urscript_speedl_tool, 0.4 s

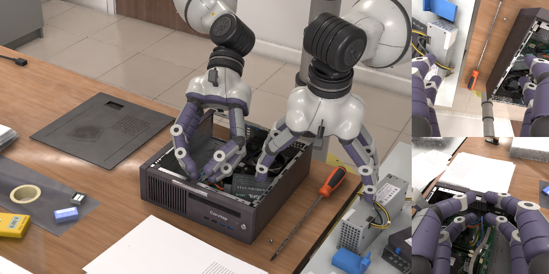R 11 826 1129, -20 60 -78, -97 0 25, 17, tips 29 -21 234, 29 21 234, -29 22 234, -29 -22 234. L 255 803 1086, 4 99 15, -96 0 28, 202, tips 29 116 235, 29 -115 234, -29 -116 235, -29 115 235. Camera 930, 1 55 84, 100 -2 0

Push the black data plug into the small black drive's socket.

speedl(in_tool([-0.001, 0.008, -0.001, 0.00, 0.00, 0.00]), a=5) # right
rq_move(233) # right
set_thumb([0.000, 0.000, 0.000]) # right
set_index([0.000, 0.000, 0.000]) # right
set_middle([0.000, -0.003, 0.001]) # right
set_ring([0.000, 0.004, 0.001]) # right
speedl(in_tool([0.000, 0.000, 0.000, 0.00, 0.00, 0.00]), a=5) # left
rq_move(0) # left
set_thumb([0.000, 0.000, 0.000]) # left
set_index([0.000, 0.000, 0.000]) # left
set_middle([0.000, 0.000, 0.000]) # left
set_ring([0.000, 0.000, 0.000]) # left
